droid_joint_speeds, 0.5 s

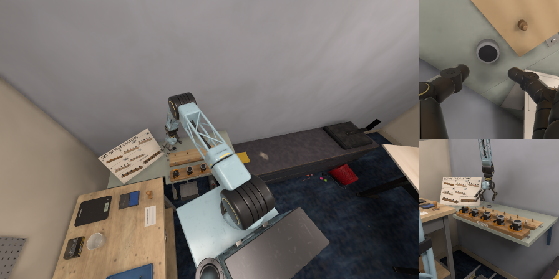R joints -3 79 7 73 -4 18 -112, 859 119 947, 18 10 -98, -50 87 0, 60, tips 0 -43 176, 30 119 162, 0 40 178, -30 125 157. Torso joints 906. Base. Camera 6 169 2049, 54 -28 -79, -47 -89 0

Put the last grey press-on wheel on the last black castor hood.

[0.00, 0.15, 0.01, -0.15, -0.02, 0.00, 0.00, 0.61, 0.000, 0.000, 0.000, 0.000, 0.000, 0.000, 0.000, 0.000, 0.000, 0.000, 0.000, 0.000, 0.000, 0.000, 0.000, 0.000]
